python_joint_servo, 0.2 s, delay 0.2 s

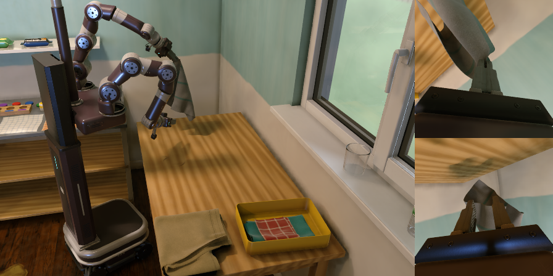R joints 28 43 49 116 -49 -84 -23, 393 -176 154, 82 42 -39, -46 89 -1, 33. L joints -36 20 -8 107 -39 27 -4, 509 -62 455, 66 -13 -74, 72 38 58, 3. Torso joints 749. Base. Camera -583 -1749 1074, 54 69 -49, 79 -61 1
right.servo_j([0.486, 0.750, 0.856, 2.023, -0.857, -1.470, -0.407])
right.gripper.move(0.033)
left.servo_j([-0.634, 0.343, -0.145, 1.873, -0.678, 0.477, -0.078])
left.gripper.move(0.003)
torso.move(0.749)
base.move(0.000, 0.000, 0.000)

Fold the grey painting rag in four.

right.servo_j([0.427, 0.767, 0.857, 1.997, -0.776, -1.514, -0.370])
left.servo_j([-0.654, 0.397, -0.133, 1.804, -0.768, 0.538, 0.250])
left.gripper.move(0.004)
